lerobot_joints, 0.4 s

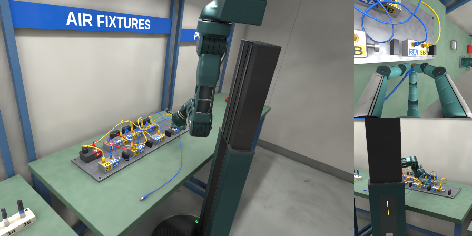R joints 90 -15 112 32 -78 49, 128 -340 106, -6 -66 -75, -88 -32 35, 10, tips 0 -15 151, 9 5 150, -13 7 151. Torso joints 832. Base. Camera 277 910 730, -10 -91 -41, -99 5 12
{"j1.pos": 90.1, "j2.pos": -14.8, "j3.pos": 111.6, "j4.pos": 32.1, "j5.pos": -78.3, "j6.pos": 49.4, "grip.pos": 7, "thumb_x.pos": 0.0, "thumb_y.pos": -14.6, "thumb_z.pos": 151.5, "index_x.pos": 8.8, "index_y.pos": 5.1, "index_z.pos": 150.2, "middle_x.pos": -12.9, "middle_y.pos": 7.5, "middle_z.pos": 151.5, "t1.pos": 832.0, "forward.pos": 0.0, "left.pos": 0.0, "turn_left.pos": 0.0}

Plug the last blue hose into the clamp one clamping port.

{"j1.pos": 82.4, "j2.pos": 1.0, "j3.pos": 100.2, "j4.pos": 33.0, "j5.pos": -92.6, "j6.pos": 60.0, "grip.pos": 0, "thumb_x.pos": 0.0, "thumb_y.pos": -9.4, "thumb_z.pos": 149.6, "index_x.pos": 6.0, "index_y.pos": 3.7, "index_z.pos": 148.4, "middle_x.pos": -6.9, "middle_y.pos": 3.4, "middle_z.pos": 148.8, "t1.pos": 832.0, "forward.pos": 0.1, "left.pos": 0.0, "turn_left.pos": 0.0}
